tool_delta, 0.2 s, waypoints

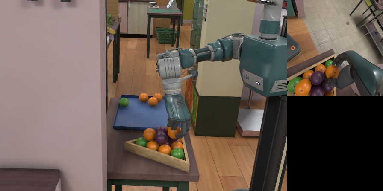R 131 532 1013, -15 95 29, 47 32 -82, 37, tips 15 19 124, 24 71 126, 7 72 125, -10 43 56, -22 42 51. Camera 1419, 1 37 93, 100 -3 0

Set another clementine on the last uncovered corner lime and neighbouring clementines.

R499504511499499500485t500511498i499495499m500494498r500500500l500500500
